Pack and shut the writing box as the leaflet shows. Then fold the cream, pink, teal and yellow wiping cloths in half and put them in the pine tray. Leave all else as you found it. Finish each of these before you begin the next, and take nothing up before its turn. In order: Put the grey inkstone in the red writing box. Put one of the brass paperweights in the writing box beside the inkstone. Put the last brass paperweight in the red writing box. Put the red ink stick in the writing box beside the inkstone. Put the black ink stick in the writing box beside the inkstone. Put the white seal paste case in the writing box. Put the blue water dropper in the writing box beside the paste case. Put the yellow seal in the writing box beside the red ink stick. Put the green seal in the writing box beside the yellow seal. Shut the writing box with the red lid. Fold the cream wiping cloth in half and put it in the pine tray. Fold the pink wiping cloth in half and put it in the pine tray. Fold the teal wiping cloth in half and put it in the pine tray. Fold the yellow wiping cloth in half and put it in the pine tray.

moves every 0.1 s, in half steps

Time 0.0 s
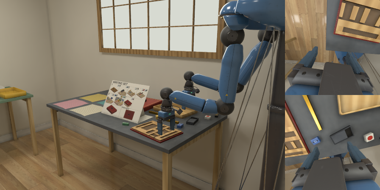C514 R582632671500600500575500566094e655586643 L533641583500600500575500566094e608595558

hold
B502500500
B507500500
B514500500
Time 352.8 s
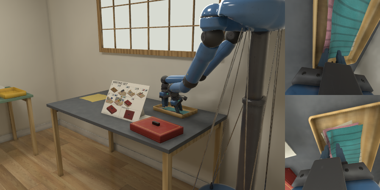C514 R547653747500600500573500568024e608576699 L574656720530592527567460563028e577574632

R498490501 L499488498
R497478504 L498476496502500499500
R494462510 L499458494
R492448511500500500521 L498440492502502499517
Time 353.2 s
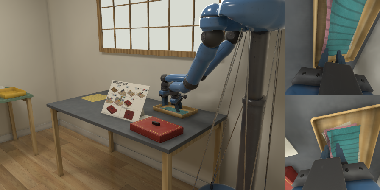C514 R546648748500600500573500568024e608576700 L574651720530591528566459562028e577577629

R496444500500506500500 L495434480502506499500
R502452486500516500500 L490440467500510500500
R508470471500524500500 L487460455498518505500
R513484464499528498500 L481480445496528509500
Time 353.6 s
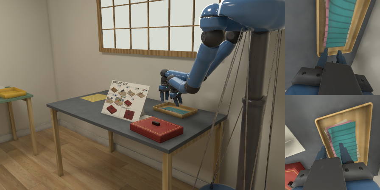C514 R546638746500600500580500560045e610578697 L572638713530592526572460557039e578582622

R518492460499530498500 L480494436495532507500
R517496458500530500500 L479496435495530507500
R518498455500530500500 L478498433494530510500
R518496455500530500500 L478496433494532510500
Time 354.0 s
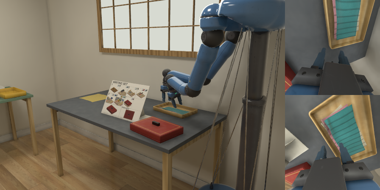C514 R550637737500600500592500540045e615584691 L567637699529594515586467539045e578586615

R520496454500530500500 L479496435496532509500
R520496454500530500500 L477496436496530509500
R519498453500530500500 L475498436496530509500
R520496450500530500500 L475496441496532511500
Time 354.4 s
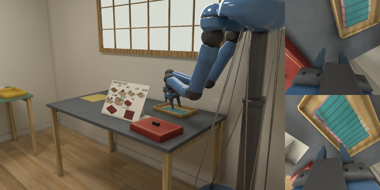C514 R554636726500600501598500518045e621588684 L562636685525597506595474519045e578589608

R521496447499530498500 L476496443499532512500
R520496445500530500500 L477498445500530509500
R521496443500530500500 L475498445500530509500
R522496445498528501500 L475496445499530512500
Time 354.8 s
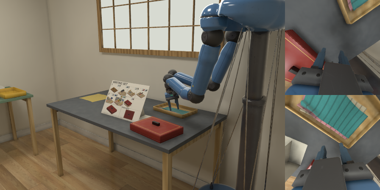C514 R558635714500600501600500494045e628592677 L556636672518598501598482495045e580591601

R522498445498528501500 L475496445499530512500
R521498443500530500500 L475496445501530511500
R520496441499530498500 L477496449501530511500
R519496439499530498500 L476496452501530511500
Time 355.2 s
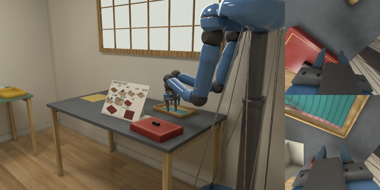C514 R563635702500600500596500472045e635594672 L551635660510600498596490472045e583594593

R520496437500530500500 L477496453503532510500
R521496438500530500500 L478496455504530507500
R517496445498528501500 L480498459504526507500
R514496453498524501500 L483498466502524508500
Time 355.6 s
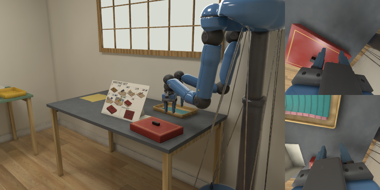C514 R567634688500600500587500451045e642595668 L546634650503600500587497452045e586595585

R510498466500516500500 L488498477501518506500
R505500479500508500500 L491498487502510504500
R502500490
R501500497 L499500498
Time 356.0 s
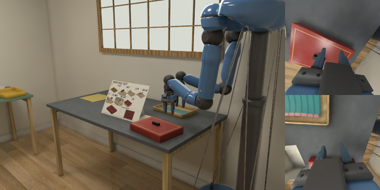C514 R569634683500600501583500444045e644596666 L544634647500600501583500444045e587596583

hold
R500500500500502500500
hold
hold
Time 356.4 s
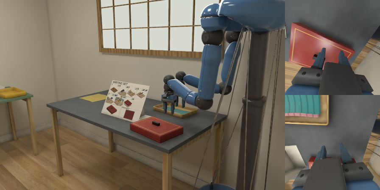C514 R569634683500600500583500444045e644596666 L544634647500600500583500444045e587596582

hold
hold
L501500502
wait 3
B499502499
